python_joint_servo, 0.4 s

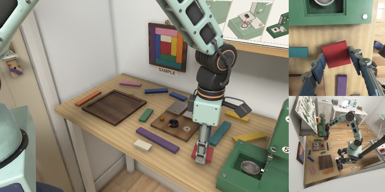R joints 19 40 11 101 -11 38 47, 528 -97 809, 1 0 -100, -75 -66 -1, 55. Torso joints 310. Base. Camera 202 -432 1248, 35 79 -51, 91 -42 -3
arm.servo_j([0.332, 0.703, 0.184, 1.769, -0.192, 0.672, 0.813])
arm.gripper.move(0.055)
torso.move(0.310)
base.move(0.000, 0.000, 0.000)

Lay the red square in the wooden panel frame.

arm.servo_j([0.236, 0.610, 0.179, 1.853, -0.165, 0.683, 0.928])
arm.gripper.move(0.049)
